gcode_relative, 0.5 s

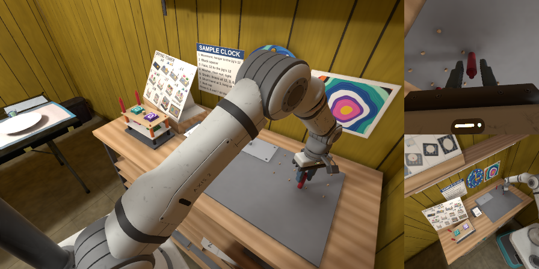R 680 -61 66, 0 -1 -100, -89 46 0, 30. Camera 114 -206 660, 46 63 -63, 79 -61 -4

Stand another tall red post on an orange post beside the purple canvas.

G91 G1 X-0.2 Y0.0 Z0.2 A0.0 B0.0 C-0.5 S0.3
